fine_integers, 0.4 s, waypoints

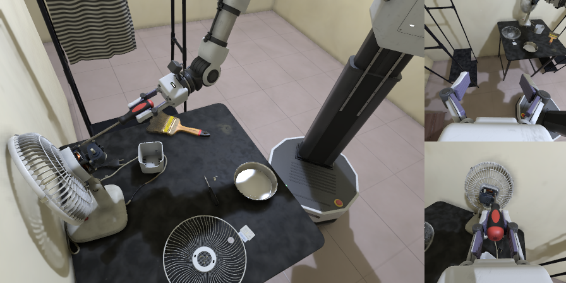R 649 -730 1050, 81 -54 -21, -48 -83 28, 25. L 546 273 1194, 51 -69 -51, -81 -58 -2, 96. Camera 1068 -445 1533, -63 -12 -77, -30 95 10
64885,-72980,105019,20734,-3141,15372,2496,54570,27279,119406,21380,-11097,12290,9600

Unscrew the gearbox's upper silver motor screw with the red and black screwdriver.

65146,-73265,104966,19750,1198,12827,68,54540,27314,119411,21371,-11095,12303,9600
